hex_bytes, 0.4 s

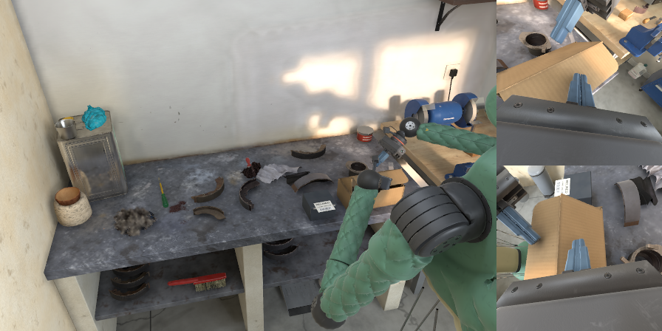R 530 1016 1470, -66 70 -27, -38 0 93, 0. L 525 1027 1366, 49 51 71, 82 0 -57, 0. Base. Camera 1209, -2 57 82, 100 4 0

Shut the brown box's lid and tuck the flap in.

7EF7D681D7967F684DFFF70776E921800800800F46800800800
